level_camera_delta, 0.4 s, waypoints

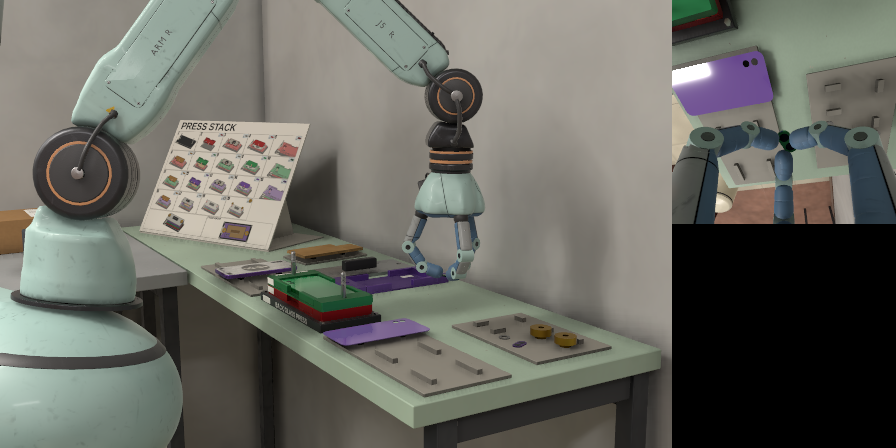R 152 283 1157, -2 100 -2, 97 2 -24, 14, tips 0 -14 132, 13 7 133, -13 7 132. Base. Camera 374, 0 17 98, 100 2 0

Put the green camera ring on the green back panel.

R387493595497517505486t500502498i495497497m504498497 B500500500
